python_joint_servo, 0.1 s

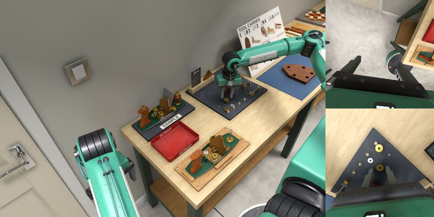R joints 106 44 -104 102 -80 85 -80, 586 -219 66, 0 0 -100, 69 72 0, 36. L joints 161 73 -139 98 110 -108 20, 463 528 259, 0 0 -100, 0 -100 0, 110. Torso joints 508. Base. Camera 90 627 894, 56 -46 -69, -69 -72 -9
right.servo_j([1.850, 0.771, -1.822, 1.783, -1.388, 1.475, -1.395])
right.gripper.move(0.036)
left.servo_j([2.816, 1.276, -2.418, 1.712, 1.919, -1.893, 0.351])
left.gripper.move(0.110)
torso.move(0.508)
base.move(0.000, 0.000, 0.000)

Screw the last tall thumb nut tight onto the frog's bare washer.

right.servo_j([1.846, 0.771, -1.823, 1.784, -1.393, 1.471, -1.392])
